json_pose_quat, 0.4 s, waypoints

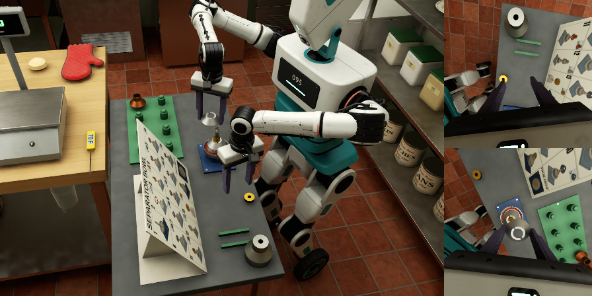R 419 -106 1065, 0 -1 -100, 65 -76 1, 67. L 482 161 1021, 0 0 -100, 100 -5 0, 68. Base. Camera 967 785 1953, -40 -59 -70, -85 53 4
{"right": {"position": [0.419, -0.106, 1.065], "rotation": [0.005, 0.939, 0.344, -0.001], "gripper": 0.067}, "left": {"position": [0.482, 0.161, 1.021], "rotation": [0.001, -0.726, -0.687, -0.003], "gripper": 0.068}, "base": [0.000, 0.000, 0.000]}

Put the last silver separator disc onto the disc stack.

{"right": {"position": [0.408, -0.083, 1.039], "rotation": [-0.002, 0.966, 0.257, 0.000], "gripper": 0.057}, "left": {"rotation": [0.000, -0.726, -0.687, -0.003]}}
